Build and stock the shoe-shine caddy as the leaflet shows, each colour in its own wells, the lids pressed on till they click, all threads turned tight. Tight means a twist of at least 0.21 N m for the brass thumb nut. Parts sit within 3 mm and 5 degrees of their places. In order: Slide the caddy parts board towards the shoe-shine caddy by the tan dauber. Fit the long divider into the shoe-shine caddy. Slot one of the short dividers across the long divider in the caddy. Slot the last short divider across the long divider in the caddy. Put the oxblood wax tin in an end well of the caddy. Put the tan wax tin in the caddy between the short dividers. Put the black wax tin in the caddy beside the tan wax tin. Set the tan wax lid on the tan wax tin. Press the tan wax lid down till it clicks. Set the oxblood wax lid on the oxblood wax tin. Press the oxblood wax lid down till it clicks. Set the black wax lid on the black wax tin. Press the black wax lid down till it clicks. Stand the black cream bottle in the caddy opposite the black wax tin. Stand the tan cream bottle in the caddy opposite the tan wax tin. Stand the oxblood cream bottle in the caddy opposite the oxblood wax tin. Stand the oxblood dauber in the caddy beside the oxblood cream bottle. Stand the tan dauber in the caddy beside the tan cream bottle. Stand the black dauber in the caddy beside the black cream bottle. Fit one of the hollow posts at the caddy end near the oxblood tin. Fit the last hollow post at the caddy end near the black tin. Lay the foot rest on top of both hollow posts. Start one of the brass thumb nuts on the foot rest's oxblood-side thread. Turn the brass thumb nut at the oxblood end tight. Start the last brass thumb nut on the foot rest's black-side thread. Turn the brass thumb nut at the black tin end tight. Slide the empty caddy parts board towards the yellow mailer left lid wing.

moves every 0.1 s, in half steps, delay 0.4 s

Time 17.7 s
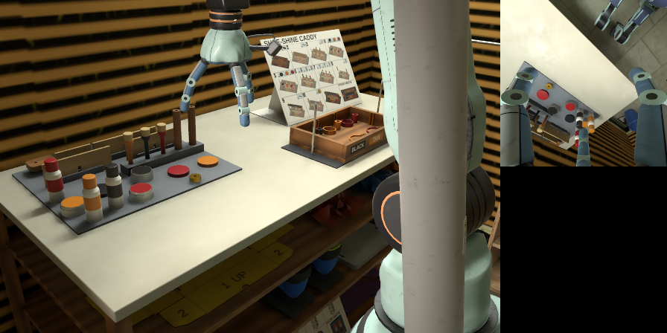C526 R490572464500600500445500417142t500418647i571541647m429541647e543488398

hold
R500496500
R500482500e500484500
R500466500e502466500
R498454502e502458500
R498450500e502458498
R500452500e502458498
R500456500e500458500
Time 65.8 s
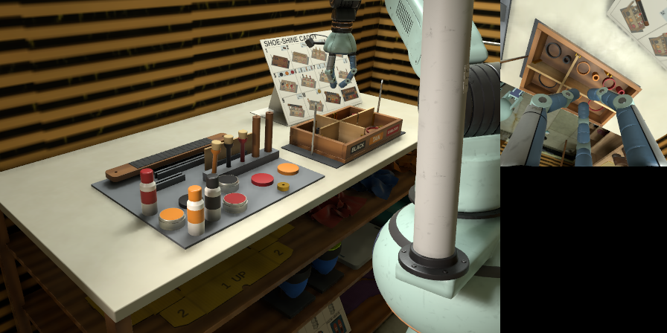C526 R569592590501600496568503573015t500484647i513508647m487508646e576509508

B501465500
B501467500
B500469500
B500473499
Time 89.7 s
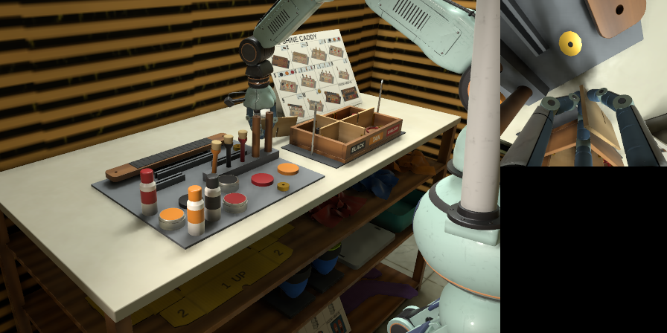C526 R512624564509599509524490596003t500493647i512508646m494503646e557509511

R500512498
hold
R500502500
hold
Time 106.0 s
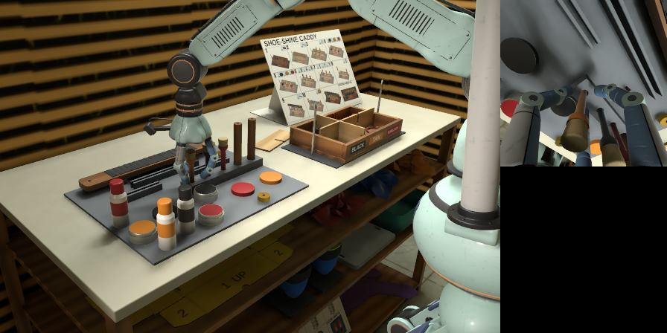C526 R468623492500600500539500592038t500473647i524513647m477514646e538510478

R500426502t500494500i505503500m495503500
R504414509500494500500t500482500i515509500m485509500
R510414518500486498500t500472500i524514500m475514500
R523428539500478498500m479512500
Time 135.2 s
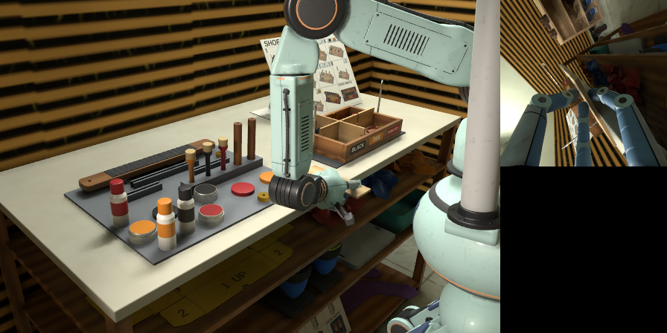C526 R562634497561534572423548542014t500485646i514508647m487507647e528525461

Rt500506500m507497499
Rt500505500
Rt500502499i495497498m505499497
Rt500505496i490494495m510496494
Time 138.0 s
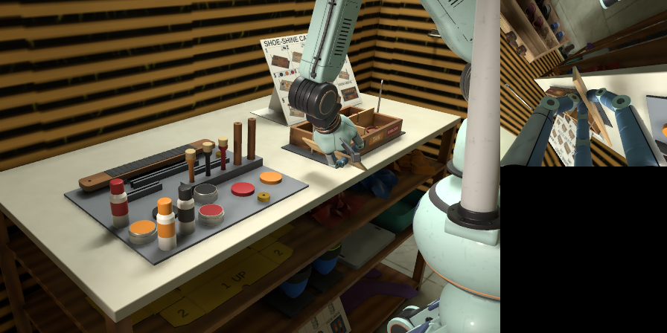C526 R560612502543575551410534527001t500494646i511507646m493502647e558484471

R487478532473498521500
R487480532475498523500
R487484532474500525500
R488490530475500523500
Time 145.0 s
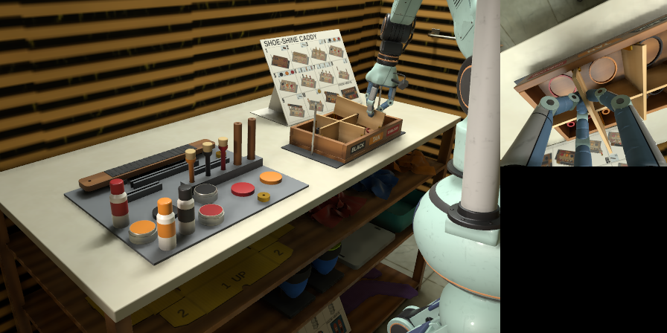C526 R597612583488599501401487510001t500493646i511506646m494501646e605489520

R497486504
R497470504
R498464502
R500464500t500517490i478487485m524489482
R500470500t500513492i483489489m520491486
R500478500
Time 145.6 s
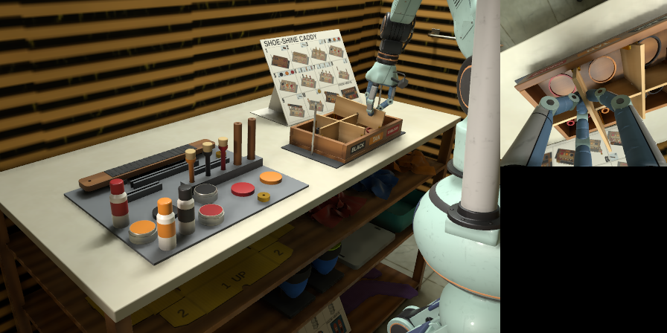C526 R597611583488599501401488510001t500493646i511506646m494501646e605488519

R500488500
Ri482490489
hold
hold
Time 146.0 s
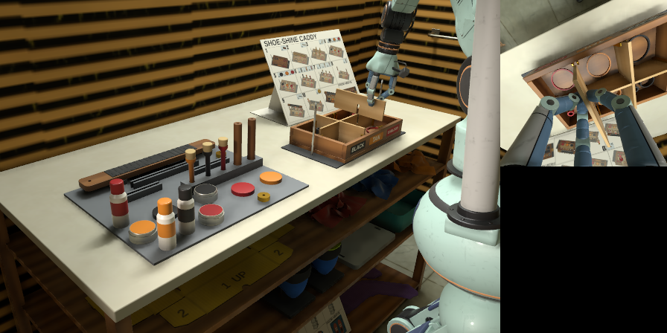C526 R596604583488599501401488511001t500493646i511506646m494501647e605485516

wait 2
R498502500500502498500
hold
R498502500
R500502500500500498500
R500506500
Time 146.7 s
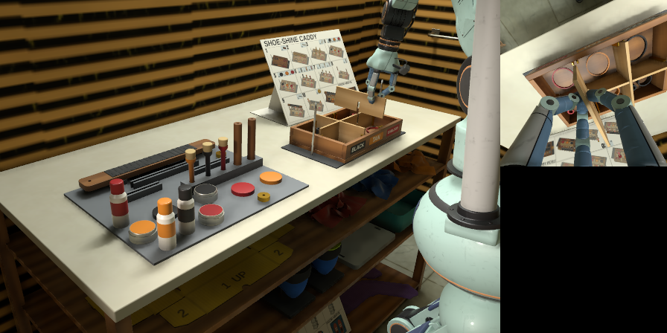C526 R596602583488599501401488511001t500493646i511506646m493501647e605484515

R500506500
R500506500
R500508500
R500510500
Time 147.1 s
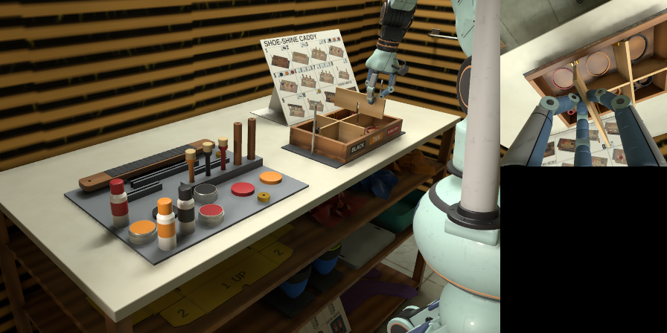C526 R596603583489599501401489511001t500493646i511506646m493501647e604485515

R500510500
R500510500
R500512500
R500512500
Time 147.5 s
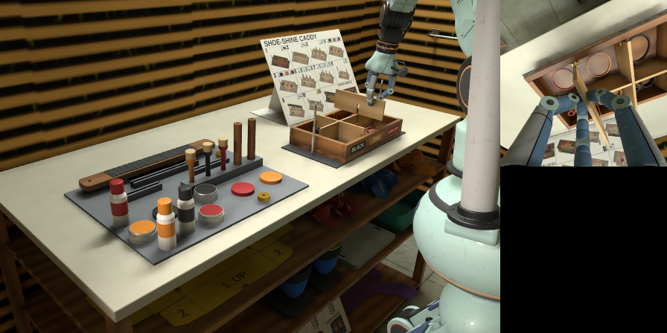C526 R596604583489599501401489511001t500493646i511506646m493501647e604485516

R500510500
R500510500
R500512500
R500512500
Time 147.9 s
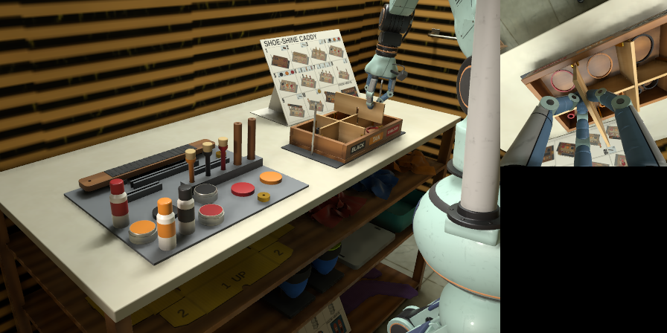C526 R596607583489599501401489511001t500493646i511506646m493501647e604486517

R500510500
R500512502t500516491i480488487m522490484
R500512502t500518489i477487484m525488481
R498512502t500520488i475486482m527487479
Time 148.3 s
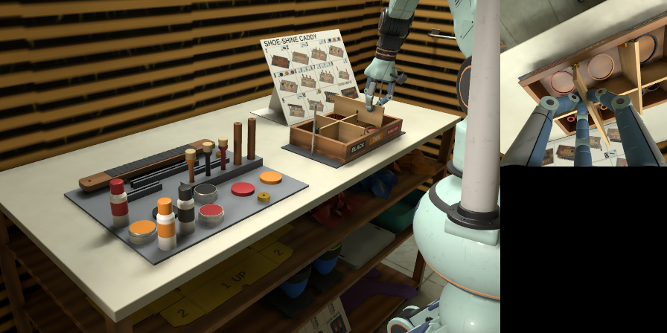C526 R596609583489599501401489511001t500493646i511506646m494501647e604487519

R498512502t500520487
R497512504i475487482
R497512504
R498500502
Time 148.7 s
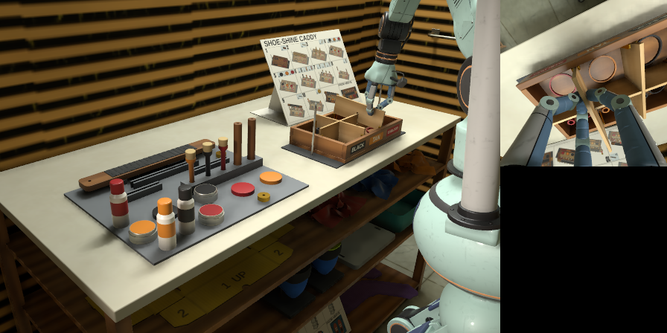C526 R596612583489599501401489511001t500493646i511505646m494501646e604489520

hold
hold
hold
hold
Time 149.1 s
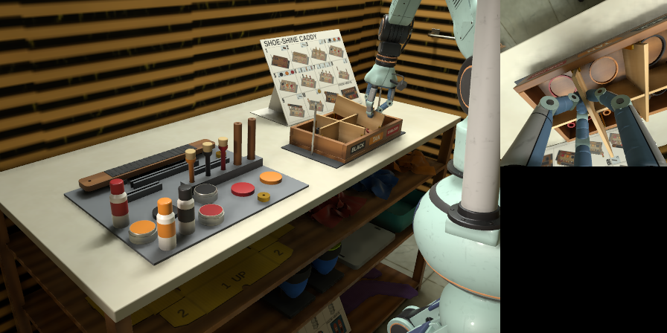C526 R597613583489599501401489511001t500493646i511506646m494501646e604489521

hold
R498484502t500517490i478487485m524489482
R498466502t500514492i483490489m520491486
R500458500
R500458500
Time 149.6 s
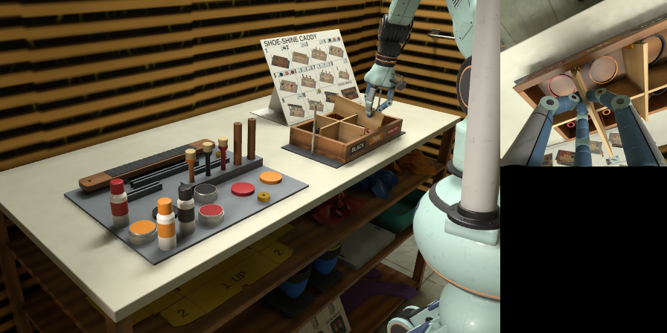C526 R596613583489599502401489511001t500493646i510506646m494501646e604489520

R500466500
R500476502
R500488500
R500496500
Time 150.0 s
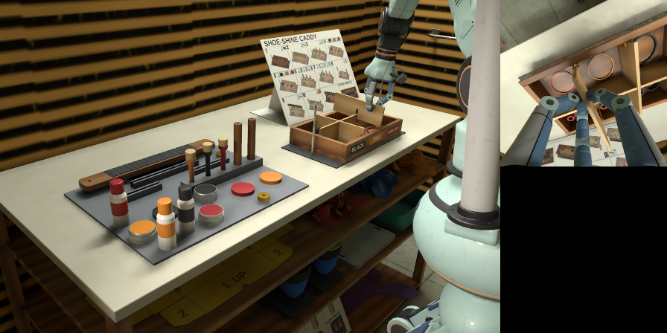C526 R596607583489599502401489511001t500493646i511506646m494501647e604486517

hold
hold
hold
R500500500498500500500
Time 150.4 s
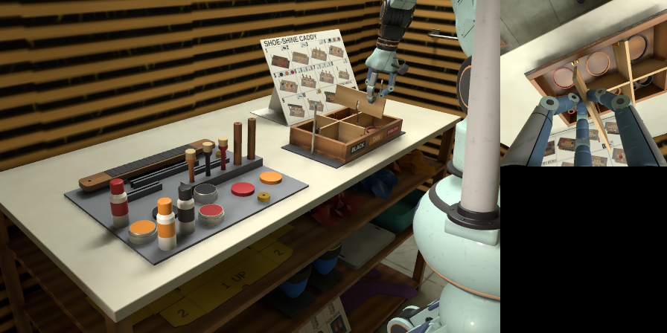C526 R596602583489599501401489511001t500493646i511506646m494501647e604484515

R500502502497500495500
R500502502495500493500
R500502502495500493500
R500504502497500495500
R500506500
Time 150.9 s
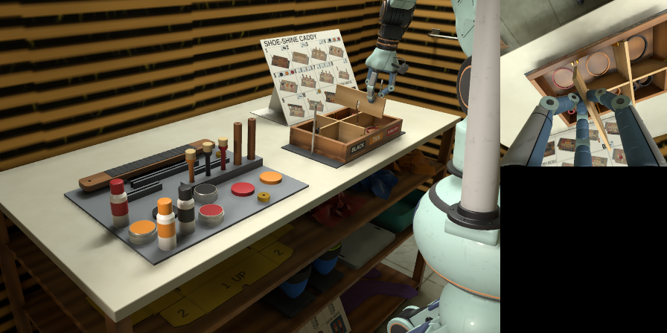C526 R596602583490599501401490511001t500493646i511506646m494501647e604484515

R500506498
R500506498
R500506500
R500506500
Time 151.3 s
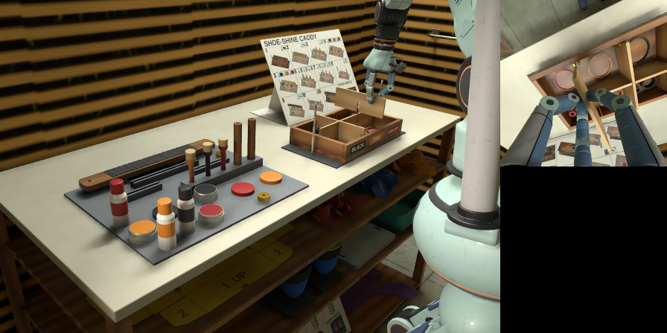C526 R596603584494600498401495512001t500493646i511506646m494501647e603486517

R500508500
R500510500
R500512500
R500512500
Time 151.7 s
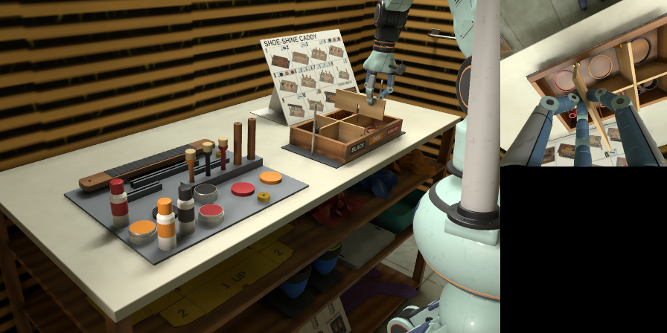C526 R596604584494600498401495512001t500493646i511506646m494501647e603486517

R500510500
R500510500
R500510500
R500512500
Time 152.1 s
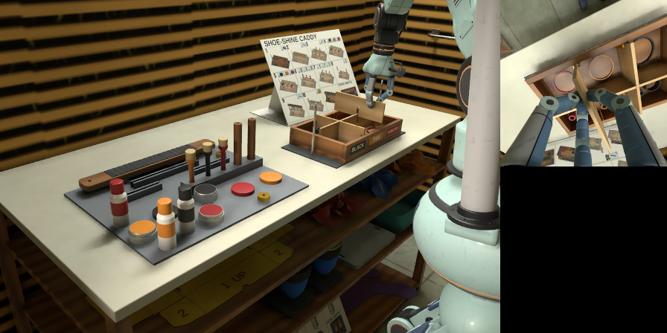C526 R596606583494600498401495512001t500493646i511506646m494501647e603487518

R500512500
R500512500
R500510502i482490489
R498510502t500516491i480489487m522490484
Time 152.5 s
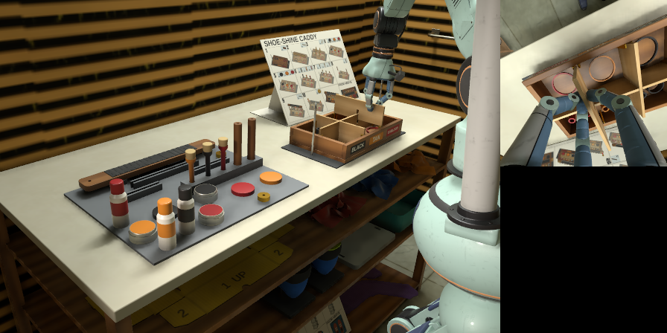C526 R596609583494600498401495512001t500493646i511506646m494501647e603488519

R497512504t500518489i477488484m525489481
R500500502t500520487i475486482m527487478
hold
hold
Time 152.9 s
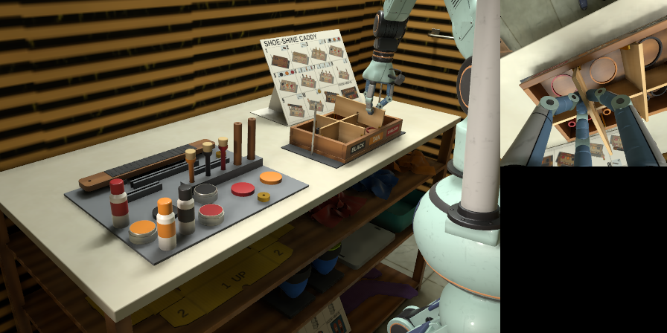C526 R596611583494600498401495512001t500493646i511506646m494501647e603489520

hold
hold
hold
R498486502t500517490i478487485m524489482
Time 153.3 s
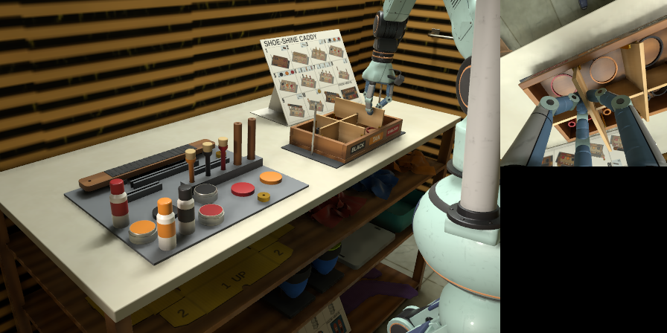C526 R596611584494600498401495512001t500493646i510506646m494501646e603490521

R498470502t500514492i483490489m520491486
R500464500
R500466498
R500472500
R500482500
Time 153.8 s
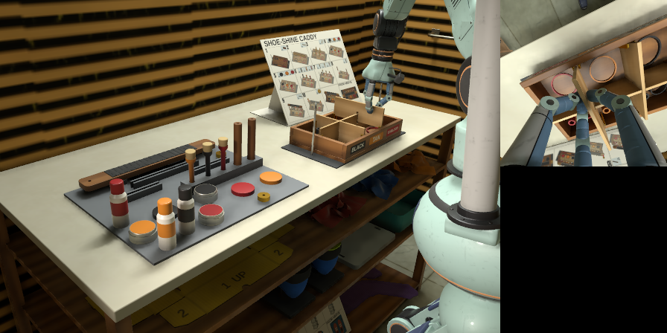C526 R596609584494600498401495512001t500493646i511506646m494501646e603489520

R500490500
hold
R500500500
hold
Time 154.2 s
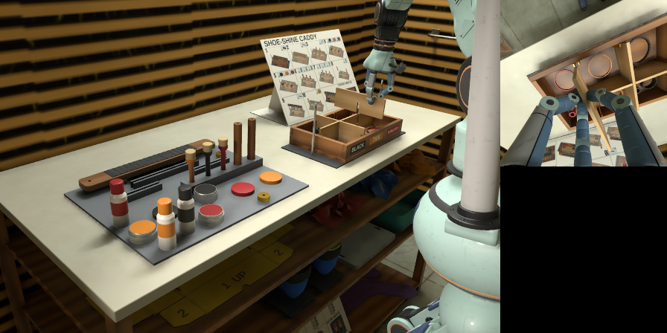C526 R596603584494600498401495512001t500493646i511506646m494501647e603486517

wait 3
R500502500
hold
R500502498500498498500
R498502498
R498504500
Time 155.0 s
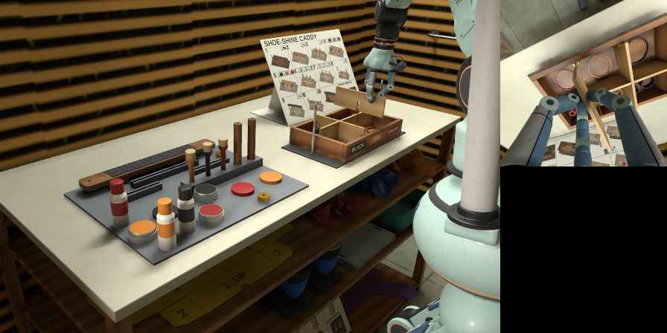C526 R596602584494600498401495512001t500493646i511506646m494501647e603486516

R500506500
R500508500
R500508500
R500506500
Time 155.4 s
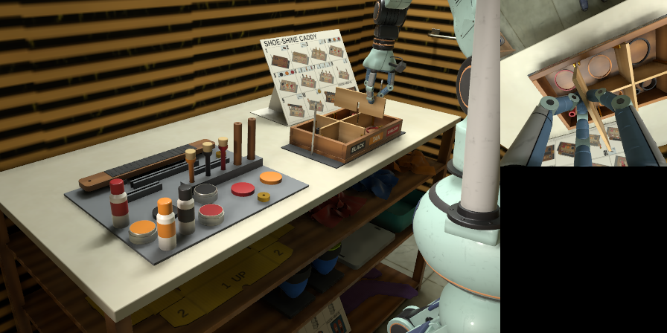C526 R596602583495600498401496511001t500493646i511506646m494501647e603486516

R500508500
R500510500
R500510500
R500510500
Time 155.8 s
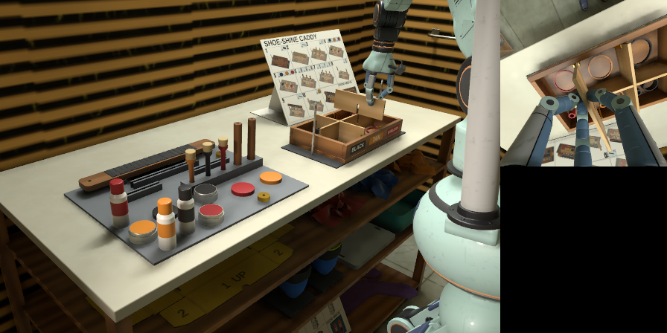C526 R596604583495600498401496511001t500493646i511506646m494501647e603486517

R500512500
R500512500
R500510500
R500510500
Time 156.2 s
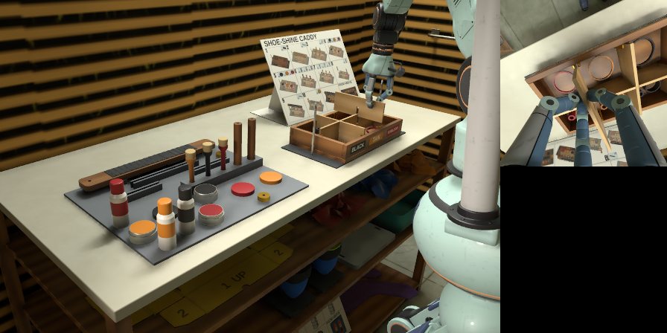C526 R596606583495600498401496511001t500493646i511506646m494501647e603487518

R500512500
R500512500
R500510500t500514492
R500510502t500516491i480488487m522490484
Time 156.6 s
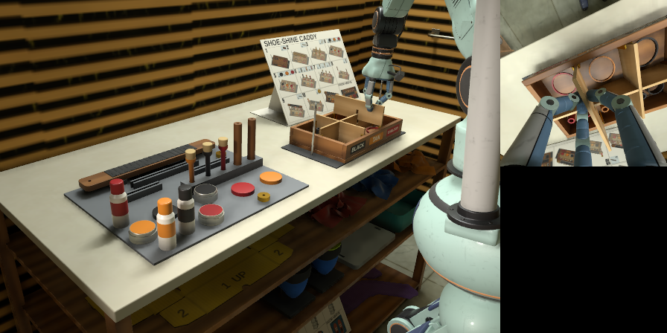C526 R596608583495600498401496511001t500493646i511506646m494501647e602488519

R500512502t500518489i477487484m525488481
R498512502t500520487i475486482m527487479
R497512504
R497512504
